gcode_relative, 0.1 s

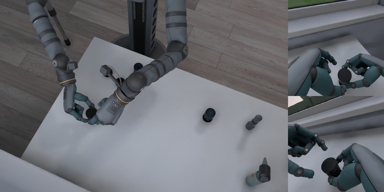R 596 88 63, 4 82 -57, 100 -5 0, 19, tips 14 23 124, 15 68 125, 7 45 63, -10 42 56, -22 41 51. L 595 117 114, -1 -53 -85, -100 2 0, 38, tips 15 -10 124, 15 -83 125, 7 -43 74, -10 -40 66, -22 -39 59. Camera 873 413 1105, -38 -15 -91, -40 92 1

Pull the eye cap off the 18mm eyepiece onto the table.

T1 G91 G1 X0.0 Y0.1 Z-0.3 A0.0 B0.0 C0.0 S3.4
T2 G91 G1 X-0.3 Y-3.8 Z-5.5 A0.0 B0.0 C0.0 S32.2
T2 M100 (thumb) 0.0 -1.3 0.0
T2 M100 (index) 0.0 1.9 0.0
